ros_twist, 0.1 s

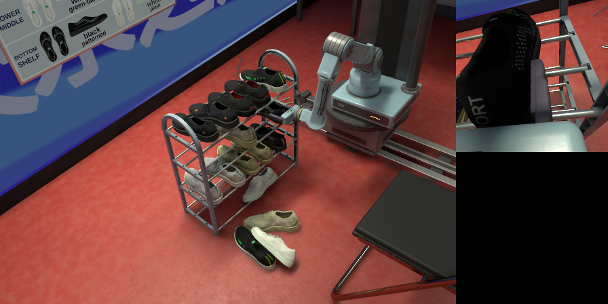R 473 -190 415, -8 -99 -11, -100 8 3, 69. Base. Camera 1738 748 1593, -51 -54 -67, -66 75 -10

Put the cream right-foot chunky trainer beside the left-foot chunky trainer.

twist: {linear: {x: 0.013, y: 0.153, z: 0.018}, angular: {x: 0.00, y: 0.00, z: 0.00}}
gripper: {position: 0.069}
cmd_vel: {linear: {x: 0.000, y: 0.000}, angular: {z: 0.00}}
